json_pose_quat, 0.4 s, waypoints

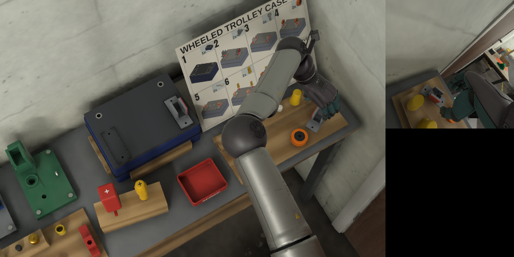R 605 -204 869, 0 0 -100, -65 -76 0, 52, tips 15 14 124, 21 80 126, 4 80 126, -12 81 122, -28 83 109. Base. Camera -82 262 2330, 42 -6 -91, -17 -99 -1
{"arm": {"position": [0.605, -0.204, 0.869], "rotation": [0.001, 0.939, -0.344, 0.001], "gripper": 0.052, "thumb": [0.015, 0.014, 0.124], "index": [0.021, 0.080, 0.126], "middle": [0.004, 0.080, 0.126], "ring": [-0.012, 0.081, 0.122], "little": [-0.028, 0.083, 0.109]}, "base": [0.000, 0.000, 0.000]}

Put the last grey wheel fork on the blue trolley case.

{"arm": {"position": [0.602, -0.223, 0.826], "rotation": [0.001, 0.926, -0.377, 0.000], "thumb": [0.015, 0.013, 0.125]}}
